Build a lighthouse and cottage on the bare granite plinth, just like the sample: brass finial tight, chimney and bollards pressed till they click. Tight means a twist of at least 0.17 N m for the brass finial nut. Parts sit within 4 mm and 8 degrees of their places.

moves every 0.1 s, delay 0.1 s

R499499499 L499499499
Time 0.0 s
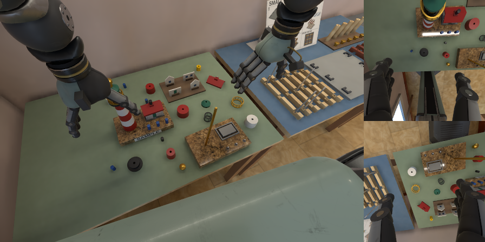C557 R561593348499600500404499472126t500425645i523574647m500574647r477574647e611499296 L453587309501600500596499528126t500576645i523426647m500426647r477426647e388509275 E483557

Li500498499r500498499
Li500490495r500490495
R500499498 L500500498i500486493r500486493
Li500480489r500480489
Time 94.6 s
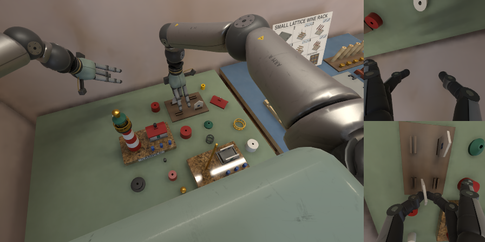C557 R497659385501600492555493417000t500492644i523584643m500508646r477581644e548554343 L412625388506582557400504504062t500540645i523402633m500461647r477404635e382551278 E479557

R525490453497472503500
R527491449497471502500
R529491446497472501500
R530491446498474500500e533488494
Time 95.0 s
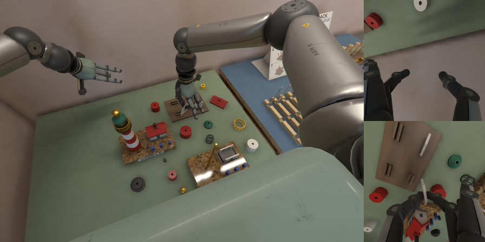C557 R508655364501599489584493446000t500492644i523584643m500508646r477579645e569549343 L411625389506582557400504504062t500540645i523402633m500461647r477404635e382551278 E479557

R530491447499475500500e531487493
R530492446500475500500
R531492448500475499500
R533493448499474499500
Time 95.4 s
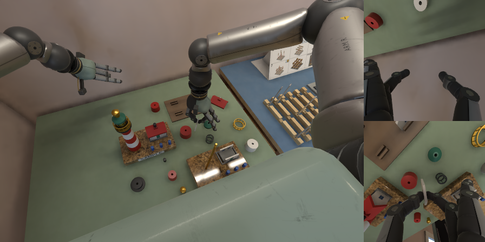C557 R520651342505599490598493480000t500492644i523584643m500508646r477579645e583544339 L411625389506582557400504504062t500540645i523402633m500461647r477404635e382551278 E479557

R533494449498472500500
R533496452498472499500
R530499457498475499500e515501492
R523505466498480499500e509502496
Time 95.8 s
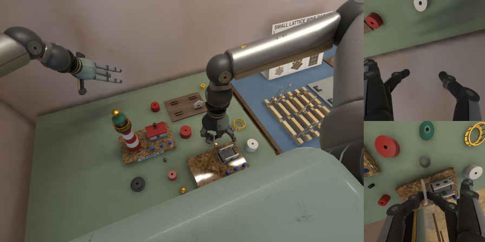C557 R535649320509599491597493521000t500492644i523584643m500508646r477579645e593544334 L411625389506582557400504504062t500540645i523402633m500461647r477404635e382551278 E479557

R513513480499488499500
R506518491499494499500
R502518497e498517502
R500513499500500500500
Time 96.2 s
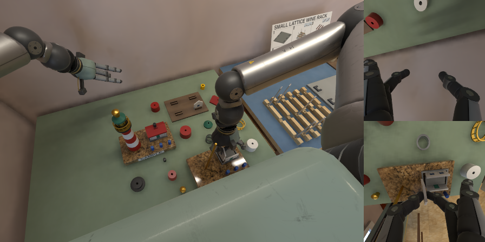C557 R540654313511599491593492537000t500492644i523584643m500508646r477579645e593547335 L411625389506582557400504504062t500540645i523402633m500461647r477404635e382551279 E479557

R500507499
hold
hold
hold
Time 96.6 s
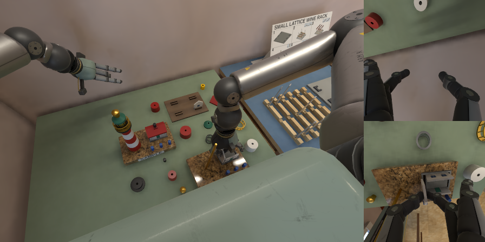C557 R540658313512599491593492537000t500492644i523584643m500508646r477579645e593551334 L411625389506582557400504504062t500540645i523402633m500461647r477404635e382551278 E479557

hold
hold
R499499500
R498499501
hold
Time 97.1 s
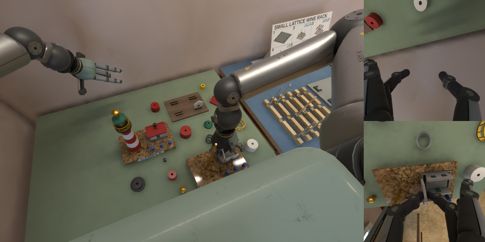C557 R540658313511599491593492537000t500492644i523584643m500508646r477579645e593551335 L411625389506582557400504504062t500540645i523402633m500461647r477404635e382551278 E479557

hold
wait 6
R500500499
R500502500501500497500
R501504500501500495500
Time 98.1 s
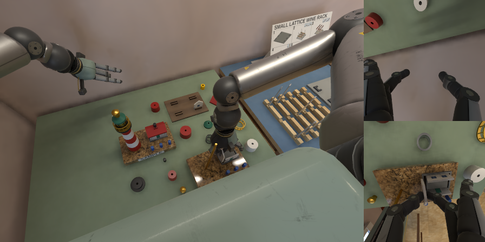C557 R540658314512599491593492536000t500492644i523584643m500508646r477579645e591551335 L411625389506582557400504504062t500540645i523402633m500461647r477404635e382551278 E479557

R500505500501500496500
R501505500
R502504500500500499500
R503502500t500519490m500469480
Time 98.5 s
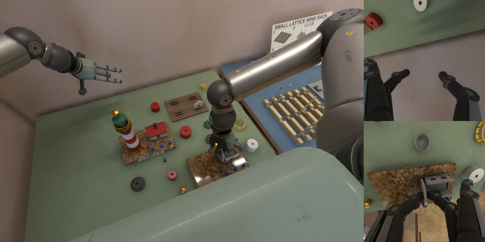C557 R540661314517598493592487537000t500492644i523584643m500508646r477579645e588552337 L411625389506582557400504504062t500540645i523402633m500461647r477404635e383551278 E479557

R502501499
R501502499
R500503499
R499502500
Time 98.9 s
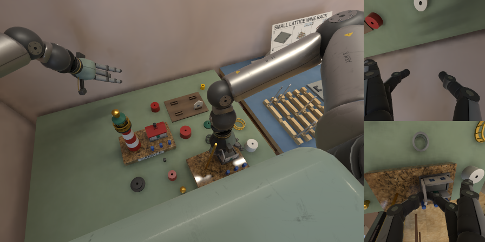C557 R541662315517598492592487537000t500492644i523584643m500508646r477579645e588553337 L411625389506582557400504504062t500540645i523402633m500461647r477404635e382551278 E479557

R499502501502500500500
R500502500504500502500
R500500500500500500500
hold
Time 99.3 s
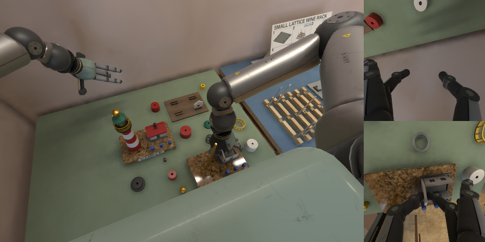C557 R541662315516599495592487536000t500492644i523584643m500508646r477579645e588553337 L411625389506582557400504504062t500540645i523402633m500461647r477404635e383551279 E479557

hold
hold
hold
hold
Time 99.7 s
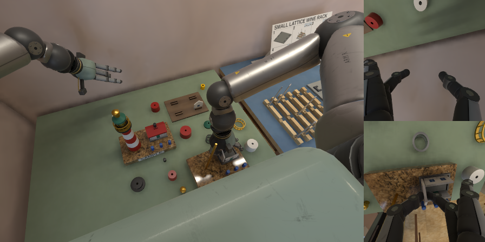C557 R541662315517598493592486537000t500492644i523584643m500508646r477579645e588553337 L411625389506582557400504504062t500540645i523402633m500461647r477404635e382551278 E479557

R500496500502500501500
R499491500
R498490498500500504500
R496493496498500506500
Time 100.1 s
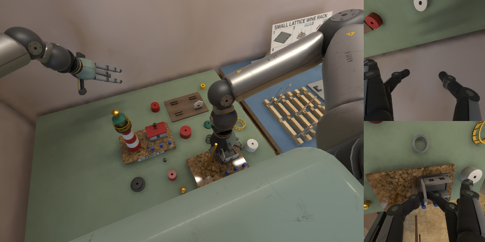C557 R540660315516599494592487536000t500492644i523584643m500508646r477579645e588552337 L411625389506582557400504504062t500540645i523402633m500461647r477404635e382551278 E479557

R497496496499500504500
hold
hold
hold
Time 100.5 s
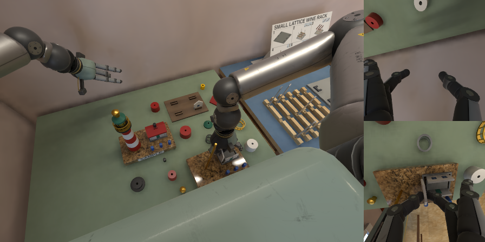C557 R539659314511599493593492537000t500492644i523584643m500508646r477579645e593552335 L411625389506582557400504504062t500540645i523402633m500461647r477404635e382551278 E479557

R500499499
hold
hold
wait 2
R500500499500500499500
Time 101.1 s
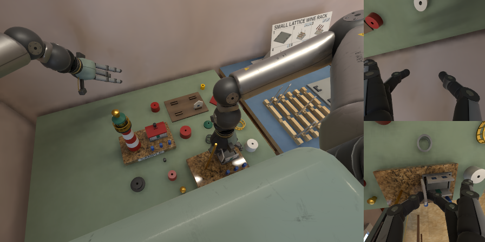C557 R539659314511599493593492537000t500492644i523584643m500508646r477579645e593551335 L411625389506582557400504504062t500540645i523402633m500461647r477404635e382551278 E479557

R501502499500500497500
R502504499500501495500
R502504499500501496500
R502504499
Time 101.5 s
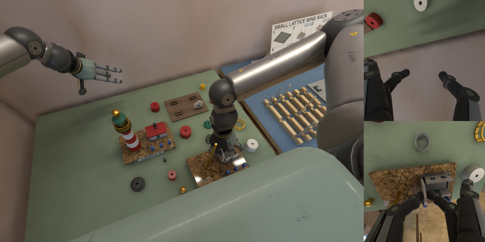C557 R540660314516598493593488536000t500492644i523584643m500508646r477579645e590552336 L411625389506582557400504504062t500540645i523402633m500461647r477404635e382551278 E479557

R502503500
R503502500
R502502499
R501503499
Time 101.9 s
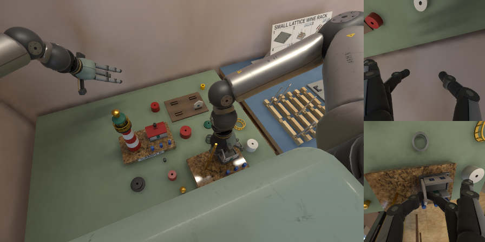C557 R541662314516598493593487536000t500492644i523584643m500508646r477579645e589553336 L411625389506582557400504504062t500540645i523402633m500461647r477404635e382551278 E479557

R500503500
R499501501
R499500500502500500500
R500501498505500501500
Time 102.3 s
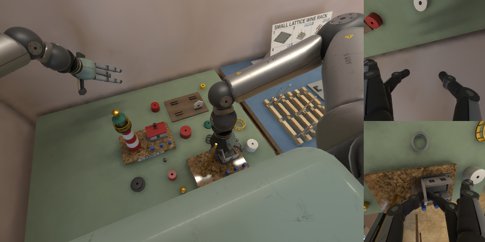C557 R541663315516598494593487536000t500492644i523584643m500508646r477579645e589554336 L411625389506582557400504504062t500540645i523402633m500461647r477404635e382551278 E479557

R501502496507500502500
R501503495507500503500
R501503496506500503500
R501502497
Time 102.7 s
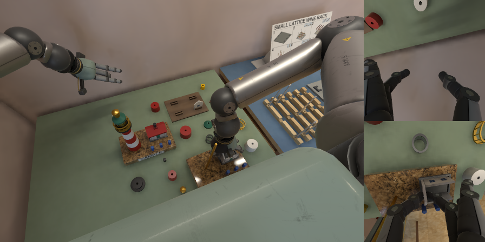C557 R541664314513599503593487534000t500492644i523584643m500508646r477579645e590556336 L411625389506582557400504504062t500540645i523402633m500461647r477404635e382551278 E479557

R500501498
R499500499501500500500
hold
hold
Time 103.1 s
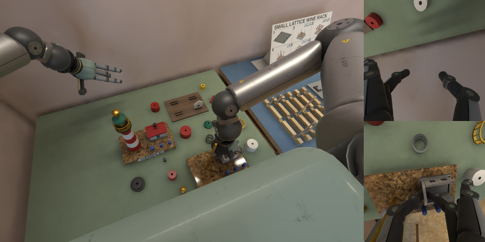C557 R541664313513599504593487534000t500492644i523584643m500508646r477579645e590556336 L411625389506582557400504504062t500540645i523402633m500461647r477404635e382551278 E479557

Rt500518491m500470481
Rt500509496i500502499m500484492
R500499499500499500500t500499500i500501500m500499500
Rm500501500
R500500499500500500500
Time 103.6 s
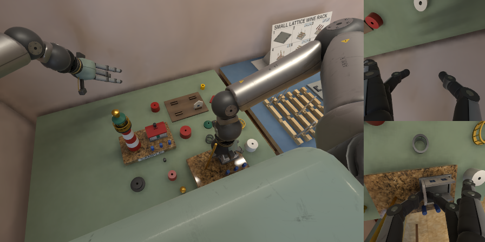C557 R541664313513599504593487535002t500490645i523585643m500510647r477579645e590556336 L411625389506582557400504504062t500540645i523402633m500461647r477404635e382551278 E479557

Rt500500499m500500499
R500499499t500498500i500502499m500501500r500503499
R500494499t500494500i500505497m500505500r500507496
R500487499t500490500i500510493m500508500r500513492
R500482499t500492500i500511492m500506500r500513492
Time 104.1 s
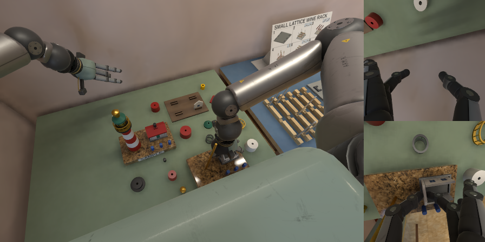C557 R541663313513599504593487535008t500487645i523588641m500512647r477582643e590555336 L411625389506582557400504504062t500540645i523402633m500461647r477404635e382551278 E479557

R500480499500501500500t500496500i500507495r500513491e501486499
R499482505500504500500r500512492e503486500
R497486513500509500500i500504496r500509493e503488498
R494491528500518501500i500504496e503490498
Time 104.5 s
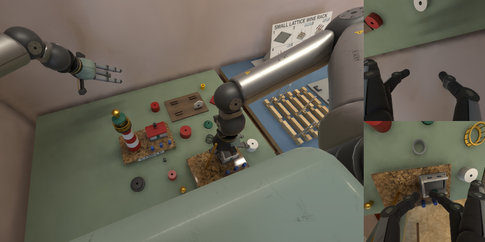C557 R541655315513599504594487531018t500481645i523596635m500517647r477598633e592549335 L411625389506582557400504504062t500540645i523402633m500461647r477404635e382551278 E479557

R490495542500526501500r500503497
R488497552500531501500
R487499555500533501500r500501499
R487495558500534502500
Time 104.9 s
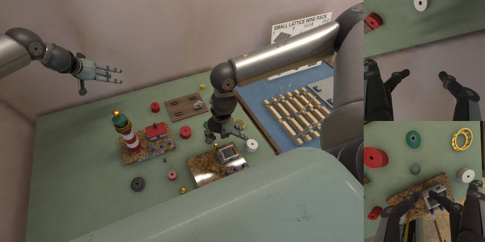C557 R537654334512599498599488491018t500481645i523595636m500517647r477602630e591547335 L411626389506582557400504504062t500540645i523402633m500461647r477404635e382551278 E479557

R487494557501534502500
R487493557501535501500
R487495555501534501500e475500510
R486503552502533501500
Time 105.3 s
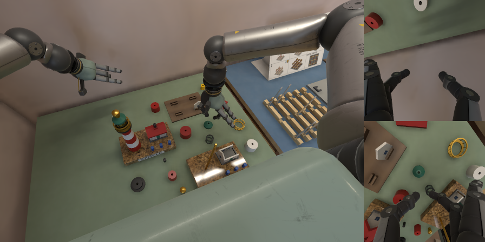C557 R531652360508599493582490444018t500481645i523595636m500517647r477603629e584547338 L411626389506582557400504504062t500540645i523402633m500461647r477404635e382551278 E479557

R485510549502532501500
R486516542501529500500
R487517536502525500500
R491513525502518500500
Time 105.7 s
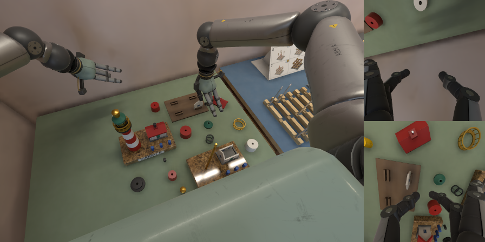C557 R525657380504600492548491413018t500481645i523595636m500517647r477603629e571553342 L411625389506582557400504504062t500540645i523402633m500461647r477404635e382551278 E479557

R495507514501511501500
R498502506501505501500
R500500502501502500500
hold
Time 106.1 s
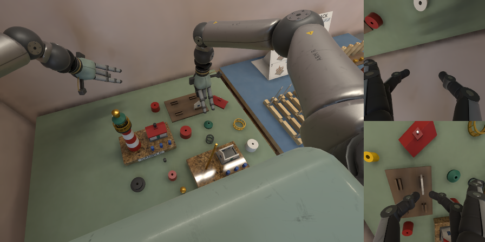C557 R523660387502600493535492407018t500481645i523595636m500517647r477603629e567555343 L412625388506582557400504504062t500540645i523402633m500461647r477404635e382551278 E479557

hold
hold
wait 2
R501499498
hold
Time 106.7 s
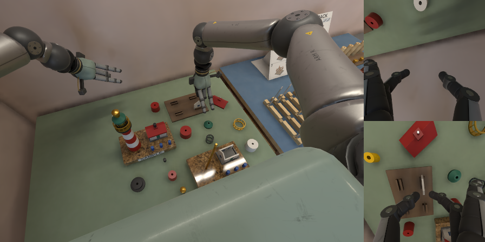C557 R523660387503600493535493406018t500481645i523595636m500517647r477603629e567555343 L411625389506582557400504504062t500540645i523402633m500461647r477404635e382551278 E479557

R500499498
hold
hold
R500504498t500501500i500508493m500498500
R499510498t500503499i500507494m500495498
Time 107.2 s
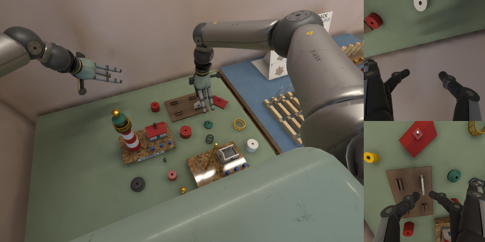C557 R523661387503600493535493406018t500481645i523596635m500517647r477603629e567556343 L411625389506582557400504504062t500540645i523402633m500461647r477404635e382551278 E479557

R499516499t500508497i500505496m500487495r500496504
R499519499t500501500i500505496m500499500r500501500
R500517498t500505499i500502498m500493498r500497502
R500511499t500498502i500503497m500506503r500501499
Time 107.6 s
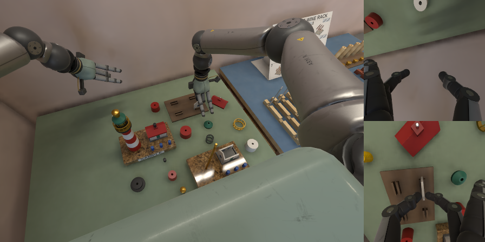C557 R523668387503600493535492406007t500485644i523600631m500510644r477602630e565559343 L411625389506582557400504504062t500540645i523402633m500461647r477404635e382551278 E479557

R500504499t500498501r500502498
Ri500504496r500503498
Rr500504496
Ri500503498r500503497
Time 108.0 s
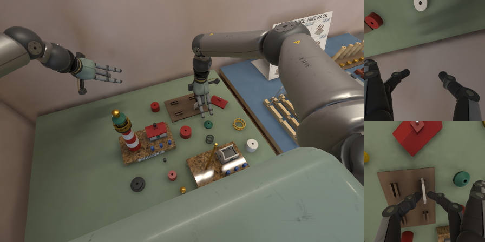C557 R523670387503600493535493407013t500484645i523599632m500514647r477601631e564561343 L412625389506582557400504504062t500540645i523402633m500461647r477404635e382551278 E479557

Rr500502498
Ri500504497
Rt500501500i500502498m500498500
Rt500505500m500495500
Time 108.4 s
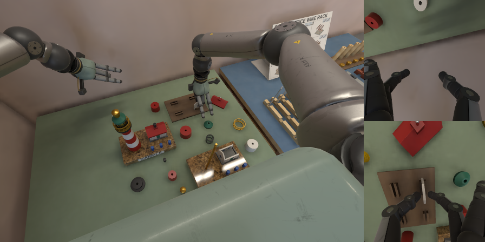C557 R523670387503600493535493406013t500483645i523603629m500515647r477603629e564561343 L411625389506582557400504504062t500540645i523402633m500461647r477404635e382551278 E479557

hold
Rm500495500
Rt500505500m500495500
Rt500505500m500495500
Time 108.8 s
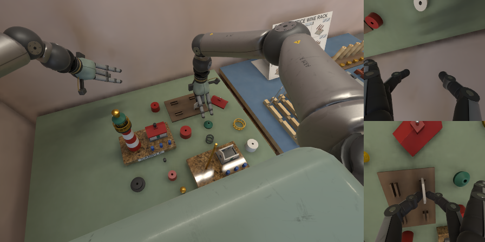C557 R523669387503600493535493406003t500489645i523600631m500509647r477603629e564561343 L411625389506582557400504504062t500540645i523402633m500461647r477404635e382551278 E479557

Rt500501500m500497500
Rt500506497i500501499m500488494r500497502
Rt500514492i500498501m500476486r500494505
Rt500520489i500495504m500470480r500494505
R500498498i500494505m500471482r500494505
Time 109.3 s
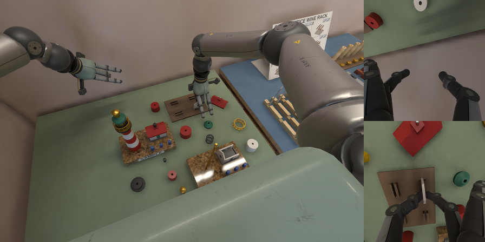C557 R523669387503600493535493406000t500490644i523597634m500507646r477599632e564561343 L411625389506582557400504504062t500540645i523402633m500461647r477404635e382551278 E479557

R500493498i500495504m500471482r500494505
R501486499i500497502r500493505
R501481498i500497502r500493504
R503478494500497501500r500493504
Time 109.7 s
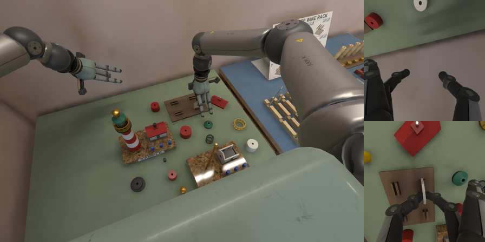C557 R523666387503600493535493406000t500490644i523591639m500507646r477592637e566558343 L412625389506582557400504504062t500540645i523402633m500461647r477404635e382551278 E479557

R510478483499488502500i500497502r500493504
R518480471498478503500r500493504e532483494
R524482460497470504500r500493504e539482489
R528482454496466504500r500493503e541482488
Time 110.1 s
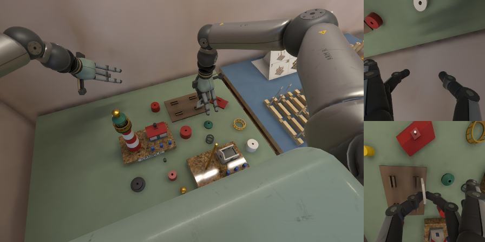C557 R527658380501600492551493414000t500490644i523588640m500507646r477585641e576553341 L412625388506582557400504504062t500540645i523402633m500461647r477404635e383551278 E479557

R530484450497463503500
R529484449498463501500
R529486448499463500500
R530487447499463499500
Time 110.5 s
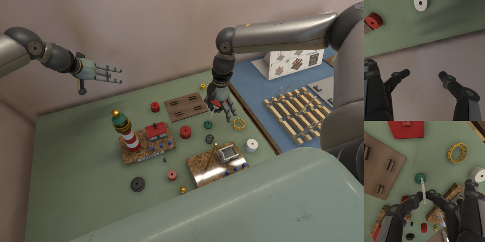C557 R540651357503599489591493458000t500490644i523587641m500507646r477578644e598546331 L411625389506582557400504504062t500540645i523402633m500461647r477404635e382551278 E479557

R531490445499463499500
R530494444499464499500e529499478
R528501447498466499500e525502480
R524507454497471499500e519505484
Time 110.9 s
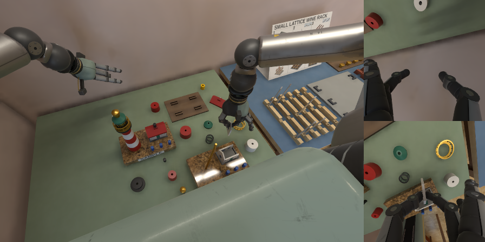C557 R553648333509599492599492512000t500490644i523587641m500507646r477578644e612545321 L411625389506582557400504504062t500540645i523402633m500461647r477404635e382551278 E479557

R517515468497480499500
R508520483499490499500
R502521493499496499500
R500517497
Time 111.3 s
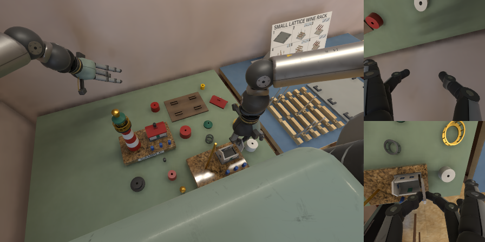C557 R559655322512599492593492537000t500490644i523587641m500507646r477578644e614549320 L411625389506582557400504504062t500540645i523402633m500461647r477404635e382551279 E479557

R500509499
R499502499
hold
hold
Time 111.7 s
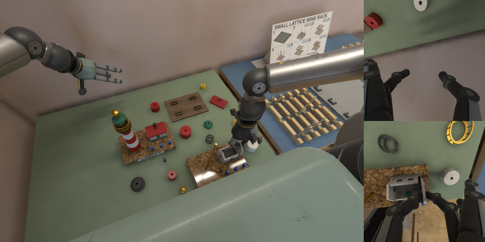C557 R560658321512599491592492537000t500490644i523587641m500507646r477578644e613550320 L411625389506582557400504504062t500540645i523402633m500461647r477404635e382551278 E479557

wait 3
R499499499
hold
R499499499
hold
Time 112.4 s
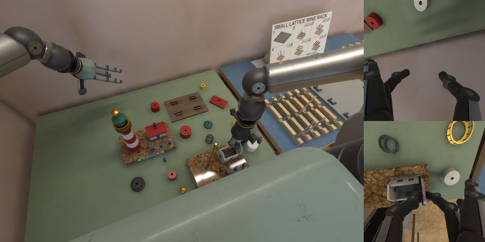C557 R559658322512599491592492537000t500490644i523587641m500507646r477578644e613550320 L411625389506582557400504504062t500540645i523402633m500461647r477404635e382551278 E479557

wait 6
R499500499
R498502498
R497503497501501499500
R498504497
R498504498
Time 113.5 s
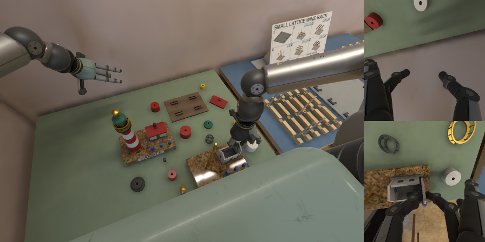C557 R558660321513599492593491536000t500490644i523587641m500507646r477578644e611551322 L411625389506582557400504504062t500540645i523402633m500461647r477404635e382551278 E479557

R497502498
R497501498
R498502498
R500503499
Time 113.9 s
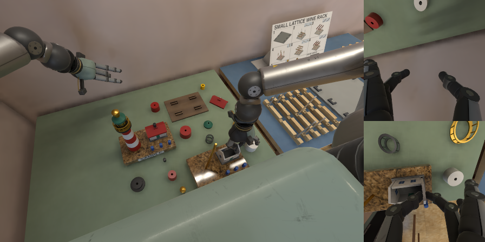C557 R558661321513599492593491536000t500490644i523587641m500507646r477578644e610551323 L411625389506582557400504504062t500540645i523402633m500461647r477404635e382551278 E479557

R500502500
R499501501
R499501499503500501500
R500501497506500502500
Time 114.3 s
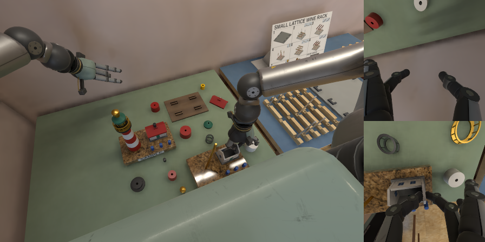C557 R558662321513599493593491536000t500490644i523587641m500507646r477578644e610552323 L411625389506582557400504504062t500540645i523402633m500461647r477404635e382551278 E479557

R501502495507500503500
R502503495507500503500
R502502496505500502500e508507491
R501501497e505506495
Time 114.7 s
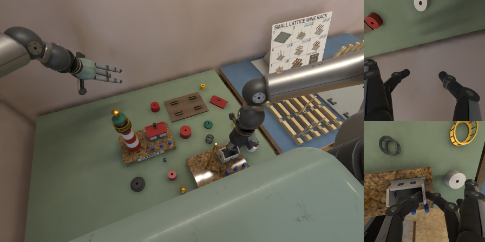C557 R558663320509600502593491535000t500490644i523587641m500507646r477578644e615554319 L411625389506582557400504504062t500540645i523402633m500461647r477404635e382551278 E479557

Re502502499
hold
R499500499
hold
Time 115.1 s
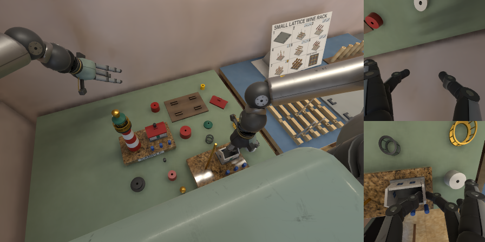C557 R558664320509600503593491535000t500490644i523587641m500507646r477578644e615555318 L411626389506582557400504504062t500540645i523402633m500461647r477404635e382551278 E479557

Rt500514493m500479489
Rt500504498m500493497
R500500499500499500500t500499500m500501500
hold
Rt500499500
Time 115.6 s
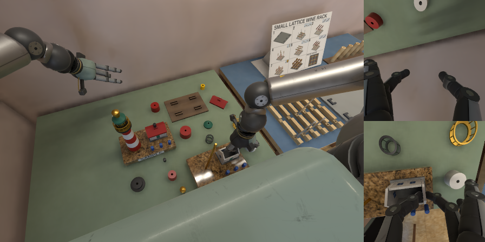C557 R558664320509600503593491536002t500489644i523587641m500509647r477578644e615555318 L411625389506582557400504504062t500540645i523402633m500461647r477404635e382551278 E479557

Rt500499500m500500499
R500498499t500496500i500502499m500503499r500503499
R500492499t500491500i500507495m500509500r500510495
R500486499501501500500t500487500i500507495m500513500r500516491
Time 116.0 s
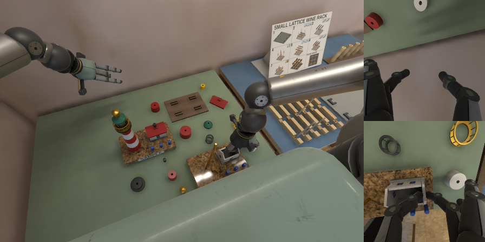C557 R558664320509600503593491536005t500487644i523589640m500510646r477579644e616554318 L411625389506582557400504504062t500540645i523402633m500461647r477404635e382551278 E479557

R500481499t500487501m500513501r500516490
R500479500500502500500i500510492r500514490
R499482505499506500500r500510493
R498486512500513500500i500508493r500507495
